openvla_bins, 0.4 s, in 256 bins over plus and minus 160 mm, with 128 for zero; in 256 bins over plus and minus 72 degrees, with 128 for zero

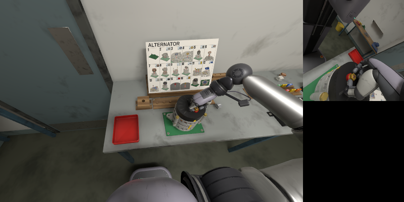R 200 40 490, 1 58 82, -98 18 -12, 12, tips 14 22 91, 15 56 92, 5 36 62, -9 34 55. Base. Head -6 54. Camera 617, 0 -58 -81

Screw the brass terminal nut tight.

126 127 128 127 100 90 36 128 128 128 128 128 128 128 128 128 128 128 128 128 128 128 128 128
